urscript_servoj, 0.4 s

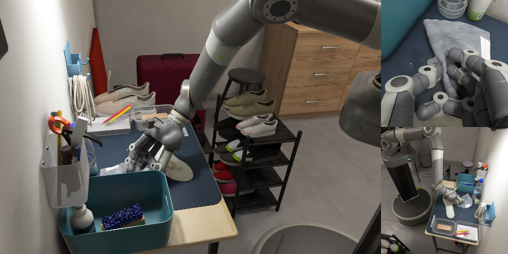R joints -46 69 -34 102 100 70 -71, 610 334 745, 22 65 -73, 95 -32 0, 2, tips 0 -14 176, 30 15 178, 0 12 178, -30 -25 119. Torso joints 771. Camera 160 844 1336, 42 -73 -54, -85 -53 5
servoj([-0.7991, 1.2036, -0.5961, 1.7769, 1.7530, 1.2271, -1.2388])
rq_move(251)
set_thumb([0.000, -0.014, 0.176])
set_index([0.030, 0.015, 0.178])
set_middle([0.000, 0.012, 0.178])
set_ring([-0.030, -0.025, 0.119])
set_torso([0.771])

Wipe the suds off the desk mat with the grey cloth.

servoj([-0.8250, 1.2070, -0.5830, 1.7570, 1.7689, 1.1898, -1.1968])
rq_move(255)
set_thumb([0.000, -0.011, 0.175])
set_middle([0.000, 0.004, 0.175])
set_ring([-0.030, -0.025, 0.120])
